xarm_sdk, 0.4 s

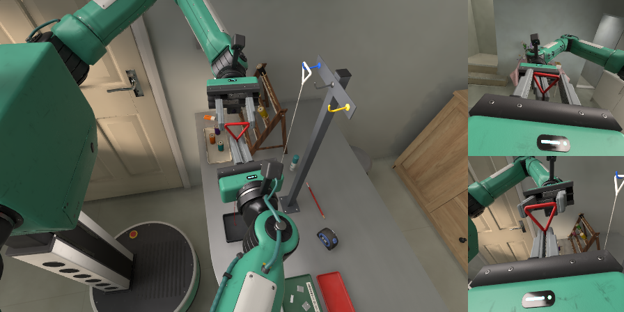R 502 -32 555, -13 99 -5, 99 13 -1, 4. L 502 -20 601, -3 -100 6, -100 3 -2, 48. Camera 461 -351 934, 6 60 -80, 99 -11 0
right.set_servo_cartesian([501.8, -32.2, 554.7, -172.9, -87.3, 90.2])
right.set_gripper_position(27)
left.set_servo_cartesian([502.2, -19.8, 601.4, -15.6, -86.5, 103.9])
left.set_gripper_position(368)

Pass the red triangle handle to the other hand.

right.set_servo_cartesian([501.0, -32.1, 555.1, -174.1, -87.4, 91.5])
right.set_gripper_position(0)
left.set_servo_cartesian([502.7, -20.4, 600.6, -14.6, -86.6, 103.5])
left.set_gripper_position(538)
